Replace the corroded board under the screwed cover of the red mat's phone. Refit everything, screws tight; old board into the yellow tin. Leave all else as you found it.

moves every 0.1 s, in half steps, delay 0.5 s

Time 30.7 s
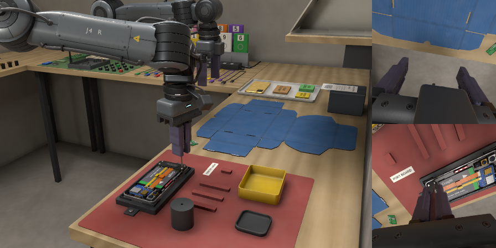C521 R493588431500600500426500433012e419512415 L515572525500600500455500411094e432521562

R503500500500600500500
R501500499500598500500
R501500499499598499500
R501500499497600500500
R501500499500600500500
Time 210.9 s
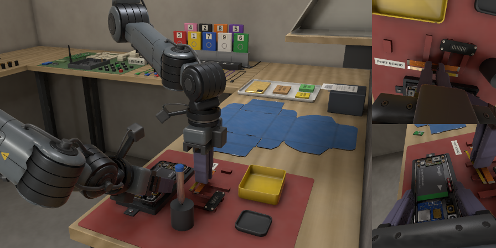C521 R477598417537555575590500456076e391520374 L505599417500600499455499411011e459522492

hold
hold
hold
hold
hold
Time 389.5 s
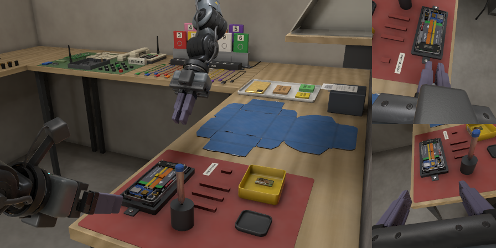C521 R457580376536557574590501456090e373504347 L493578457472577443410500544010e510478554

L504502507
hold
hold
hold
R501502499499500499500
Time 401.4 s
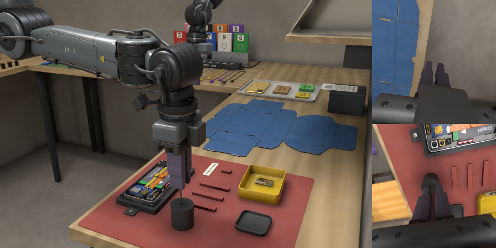C521 R493584391500600500544500590012e415520435 L503576529492599485410500544010e512470605

R500504593
R500508588
R500512574
R500514559
R500514542
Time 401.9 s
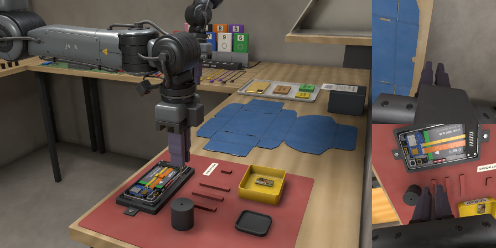C521 R493582410500600500544500590012e409522440 L503576529492599485410500544010e512470605

R500512531
R500506517
hold
hold
hold
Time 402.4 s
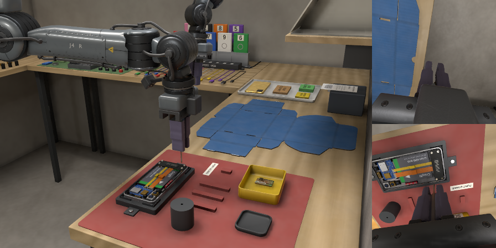C521 R493585430500600500544500590012e404522444 L503576529492599485410500544010e512470605

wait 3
R499502499500474500500
R500502497500446500500
R500500497500422500500
R501500499500402500500
R500502497500394500500
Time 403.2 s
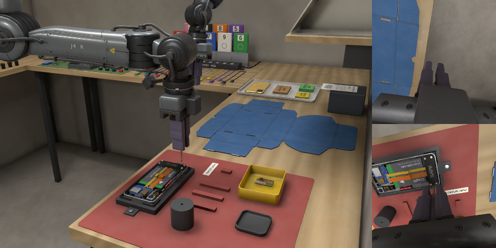C521 R493586433500600500545500590012e404522445 L503576529492599485410500544010e512470605

R500502497500394500500
R500502497500394500500
R500502497500394500500
R500500497500394500500
R500500497500394500500
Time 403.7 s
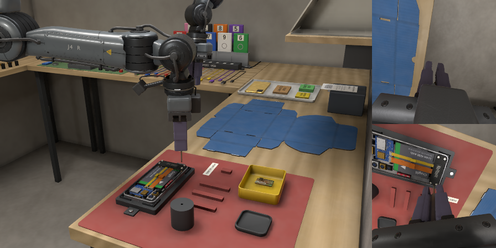C521 R493586433500600500488500599012e403522444 L503576529492599485410500544010e512470605

R501502499500394500500
R501502499501392501500
R500500497501392501500
R500500497500394500500
R500502497500394500500
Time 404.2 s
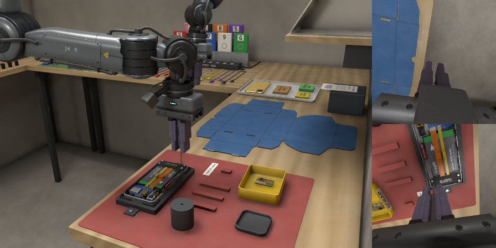C521 R493587432500600500413500550012e405522442 L503576529492599485410500544010e512470605

R500502500500394500500e524492467
R500502500500394500500e521490467
R499502499501394501500
R501500499501394501500e524482448
R501500496500394500500
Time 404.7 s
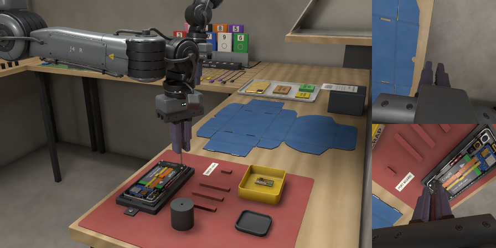C521 R493587432500600500418500442012e411521437 L503576529492599485410500544010e512470605

R501502499500394500500e517478446
R500502497501396501500
R500500500501414501500
R501500499500436500500
R500500500500466500500
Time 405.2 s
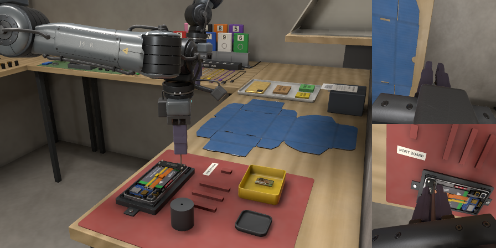C521 R493587431500600500508500400012e417518425 L503576529492599485410500544010e512470605

hold
R500500500
R500500500500500500500
hold
hold
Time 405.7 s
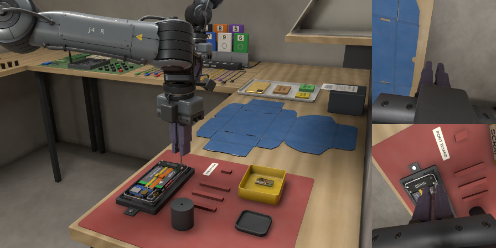C521 R493588431500600500581500442012e421512412 L503576529492598485410500544010e512470605

hold
R501502501e501496493
R501504504e503494489
R501506501e503494489
R500506500e501496490
Re501496493
hold
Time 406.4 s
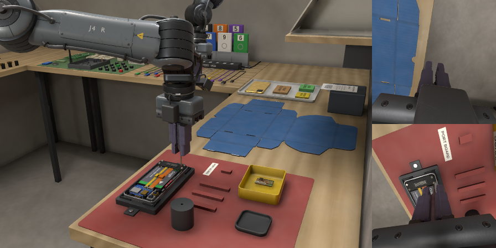C521 R493588431500600500584500446012e421512412 L503576529492599485410500544010e512470605

hold
hold
R500502500500526500500
R500504500500554500500
R500504500500580500500e483520528
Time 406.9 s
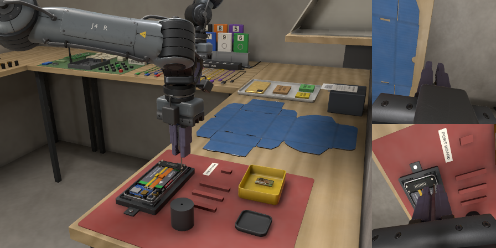C521 R493589431500600500584500446012e422510409 L503576529492599485410500544010e512470605

R500504500500600500500
R499504501499608499500e476526547
R499504501499608499500
R499504501501610499500
R497504500501610499500e473522555
R499504501500610500500
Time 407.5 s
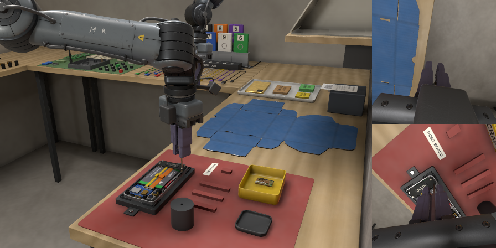C521 R493589431500600500558500419012e421512413 L503576529492599485410500544010e512470605

R499504501500610500500
R497504500501610499500
R497504500501610499500
R497504500501610501500
R499504501501610501500
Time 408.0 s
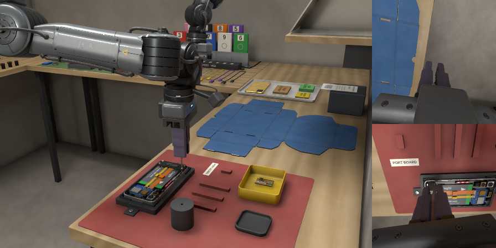C521 R493589431500600500470500405012e415519427 L503576529492599485410500544010e512470605

R499504501500608500500
R499504501500610500500
R499504501500610500500
R499504501501610499500
R499504501501610499500
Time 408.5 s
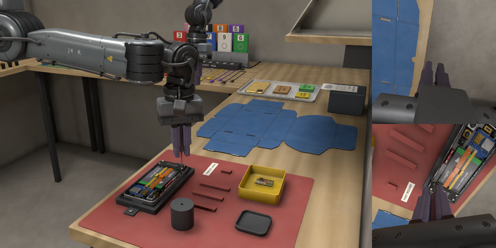C521 R493589431500600500401500489012e408522437 L503576529492599485410500544010e512470605

R499504501500610500500
R499504501500610500500
R499504501501610499500
R499504501501610499500
R499504501500610500500
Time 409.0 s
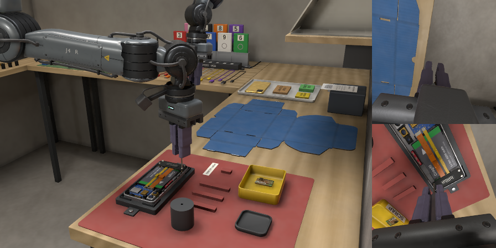C521 R493589431500600499432501574012e404522442 L503576529492599485410500544010e512470605

R499504501500608500500
R499504501501608499500
R499504501501610499500
R499504501500610500500
R499504501500610500500e533494521
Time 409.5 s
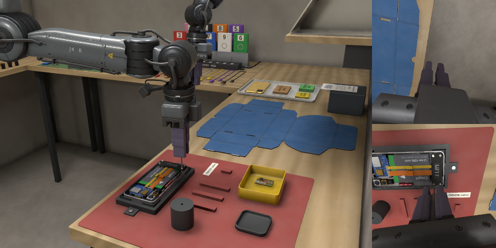C521 R493589431500600500530500595012e404523445 L503576529492599485410500544010e512470605

R499504501500610500500
R499504501500610500500
R499504501500610500500
R499504501500610500500e518492521
R499504501501610499500e501498507
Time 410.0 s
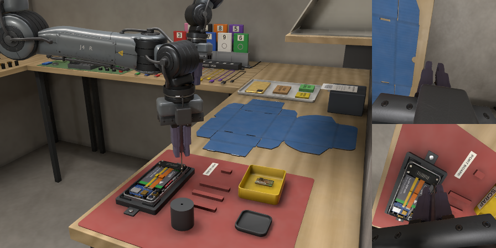C521 R493589431500600499599500512012e408522447 L503576529492599485410500544010e512470605

R497504500501610499500e499500504
R497504500500606500500e501500501
R497504500500588500500e499500499
R497504500500566500500e497500497
R497504500501538501500
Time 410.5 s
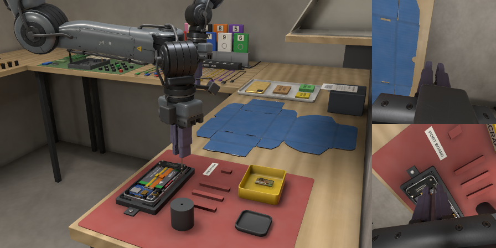C521 R493589431500600499560499420012e417520454 L503576529492599485410500544010e512470605

hold
hold
hold
R497498500499492501500
R496496501499482501500
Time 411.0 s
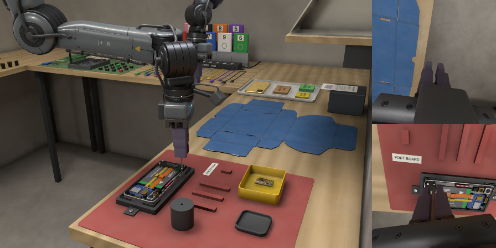C521 R493589431501600500477500403012e416520454 L503576529492599485410500544010e512470605

R500494500500466500500
R500496500500446500500
R500498500500422500500
R500500500501402499500
R500500500503394500500
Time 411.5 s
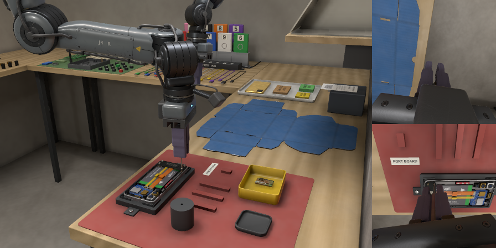C521 R493589431500600500474500403012e416520453 L503576529492599485410500544010e512470605

R500500500500394500500
R500498500500394500500
R499500501500394500500
R500500500501394499500
R500500500503392500500
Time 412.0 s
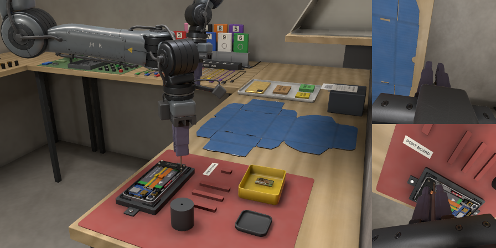C521 R493588431500600500535500406012e411522449 L503576529492598485410500544010e512470605

R500500500500392500500
R500500500500394500500
R500500500500394500500
R501500501500392500500
R500500500500392500500
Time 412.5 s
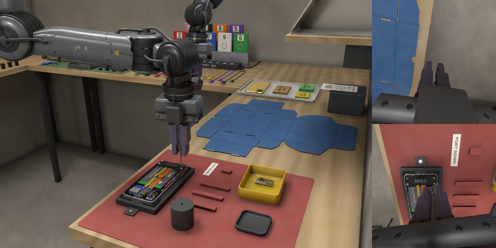C521 R493588431500600500598500482012e405522446 L503576529492599485410500544010e512470605

R501500499501394501500
R501500499501394501500
R500500500500394500500e513496484
R500500500500394500500
R500498500500392500500
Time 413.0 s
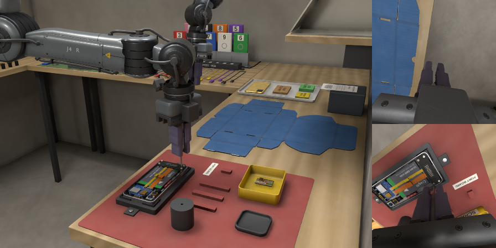C521 R493588431500600500565500576012e403523444 L503576529492599485410500544010e512470605

R500500500501392501500
R500500500501394501500
R501500501500394500500
R501500501500392500500
R499500499501392501500
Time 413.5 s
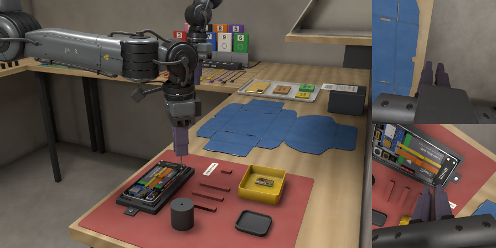C521 R493588431500600500468501595012e406522440 L503576529492598485410500544010e512470605

R499500499501394501500e520492474
R500500500500394500500e507498490
R500500503500394500500e500500500
R501500501500394500500e499500501
R500500500500396500500e499500501
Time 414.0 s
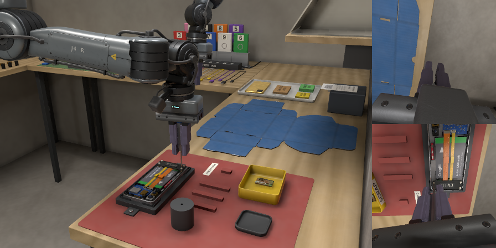C521 R493588431500600500402500520012e412520433 L503576529492599485410500544010e512470605

R500500500500412500500e497502503
R500500500500434500500e500500500
R500500500500464500500
hold
hold
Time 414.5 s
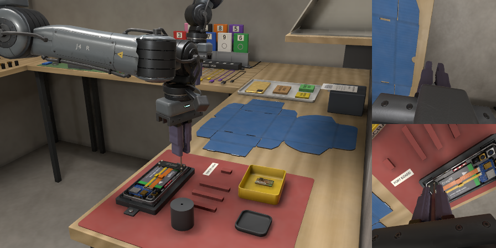C521 R493588431500600500432500427012e414519430 L503576529492599485410500544010e512470605

hold
R501500501500500500500
hold
hold
hold
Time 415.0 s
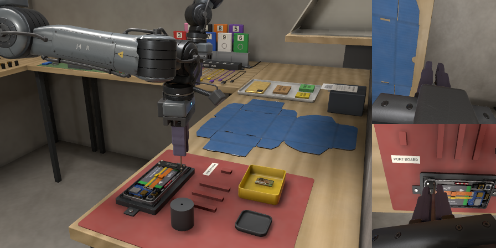C521 R493588431500600500477500403012e414519429 L503576529492599485410500544010e512470605

hold
hold
R501504499
R501506499
R499504499
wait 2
R497502500
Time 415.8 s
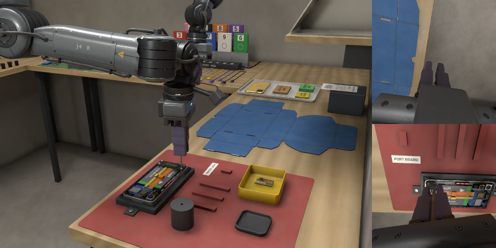C521 R493588431500600500477500403012e415519429 L503576529492599485410500544010e512470605

R497500500
hold
R497500500
hold
R500502500
hold
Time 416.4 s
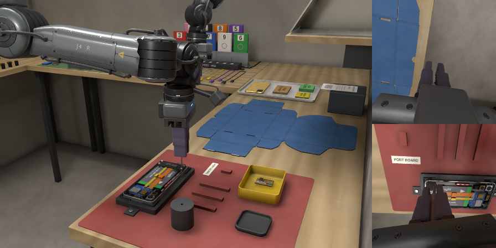C521 R493589431500600500477500403012e414519428 L503576529492599485410500544010e512470605

hold
hold
R503500500
hold
R503500500
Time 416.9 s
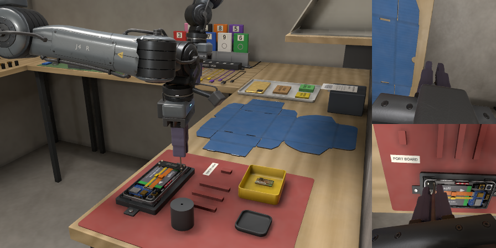C521 R493589431500600500477500403012e414519429 L503576529492599485410500544010e512470605

hold
R500498500
hold
R499500499
hold
R500500500
R501502501
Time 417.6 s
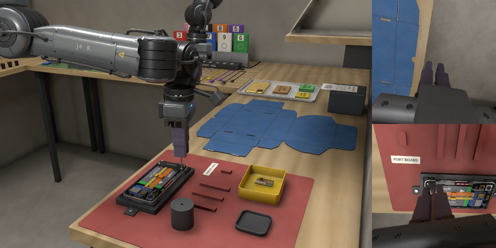C521 R493589431500600500477500403012e415519429 L503576529492599485410500544010e512470605

hold
R500502500
hold
hold
hold
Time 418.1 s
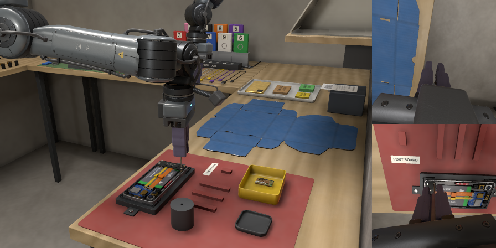C521 R493589431500600500477500403012e415519429 L503576529492599485410500544010e512470605

R500500500500526500500
R500502500500554500500
R499502501500580500500
R499502501500598500500
R499502501501606499500
R499502501500610500500
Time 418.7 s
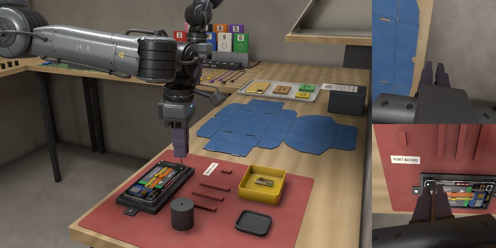C521 R493589431500600500477500403012e415519428 L503576529492599485410500544010e512470605

R499502501500610500500
R499502501500608500500
R499502501500608500500
R499502501500610500500
R499502501500608500500
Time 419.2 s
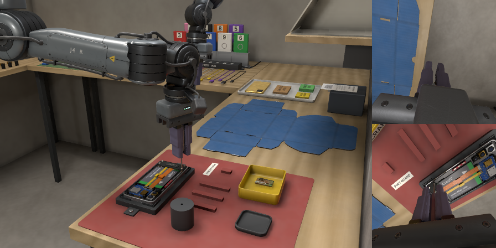C521 R493589431500600500415500448012e410521436 L503576529492599485410500544010e512470605

R499502501500608500500
R500502500500608500500
R500502500500608500500
R500502500500608500500
R499502501500608500500
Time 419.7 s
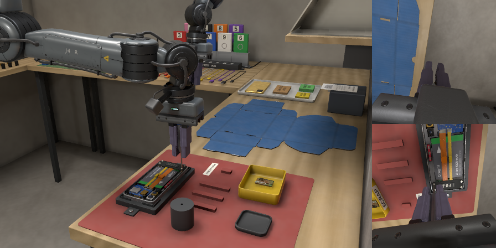C521 R493589431500600500413500549012e405522441 L503576529492599485410500544010e512470605

R499502501501608499500
R500502503501608499500
R501502501500608500500
R501502501500608500500e525496514
R500502500500608500500
